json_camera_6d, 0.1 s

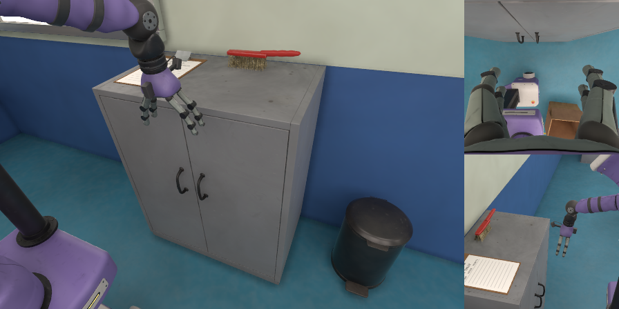R -155 -87 674, 10 70 71, 92 21 -34, 126, tips 18 -74 147, 18 74 146, -18 74 146, -18 -74 147. Camera 1258, -5 -79 -62
{"arm": {"position": [-0.155, -0.087, 0.674], "rotation": [0.382, -0.685, 0.621, 0.918, 0.205, -0.339], "gripper": 0.126, "thumb": [0.018, -0.074, 0.147], "index": [0.018, 0.074, 0.146], "middle": [-0.018, 0.074, 0.146], "ring": [-0.018, -0.074, 0.147]}}

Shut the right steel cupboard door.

{"done": true}
